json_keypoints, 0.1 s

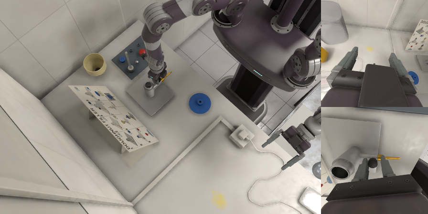R 370 -299 85, -1 1 -100, -97 -26 1, 36. L 348 335 350, 84 -10 -53, -12 -99 0, 94. Base. Camera 758 218 1506, -19 -26 -95, -73 69 -4
{"right": {"points": [371.8, -300.2, 204.7, 397.5, -291.9, 84.4, 343.1, -306.2, 85.0]}, "left": {"points": [246.4, 346.9, 413.3, 340.9, 278.0, 350.3, 354.6, 391.1, 350.2]}, "base": [0.0, 0.0, 0.000]}

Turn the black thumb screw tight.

{"right": {"points": [372.5, -300.8, 204.7, 392.0, -281.1, 84.6, 350.1, -318.7, 84.8]}, "left": {"points": [247.0, 346.5, 413.4, 341.4, 277.7, 350.2, 355.2, 390.8, 350.3]}}
